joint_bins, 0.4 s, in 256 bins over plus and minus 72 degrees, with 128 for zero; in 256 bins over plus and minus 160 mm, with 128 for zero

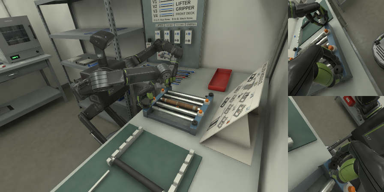R joints 118 10 -112 73 -38 115 35, 414 -80 74, 0 0 -100, -91 -41 0, 18, tips 16 29 124, 24 63 126, 6 61 126, -10 42 57, -22 41 51. L joints 128 58 -118 103 138 -66 -52, 415 195 73, 0 0 -100, -5 100 0, 19, tips 15 -28 124, 24 -62 125, 7 -62 125, -10 -41 57, -22 -42 51. Torso joints 255. Base. Camera 835 -604 552, -54 66 -52, 81 57 -11

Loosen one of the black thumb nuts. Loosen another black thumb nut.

143 121 122 152 99 121 57 9 128 127 128 128 128 128 128 128 128 127 129 127 128 128 128 148 135 114 154 83 150 219 11 128 128 128 128 128 128 128 128 128 127 127 127 128 128 128 128 128 128 128
